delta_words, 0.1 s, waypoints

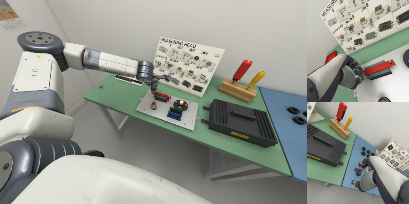R 555 318 62, 0 100 0, 57 0 82, 28, tips 15 26 125, 24 68 125, 7 68 125, -10 40 66, -21 40 60. L 1 436 474, -1 100 0, -22 0 -98, 13, tips 16 -32 124, 24 -65 125, 6 -55 124, -10 -41 58, -21 -40 53. Base. Head 23 49. Camera 507, 0 76 66, 100 0 0

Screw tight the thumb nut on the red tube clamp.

R right 1 down 1 close 1t500500500i500500500l500500500 L right 2 up 1 ccw 1 close 13t501485495i499508497m500502498r500499498l500499499 B500501500 E499500
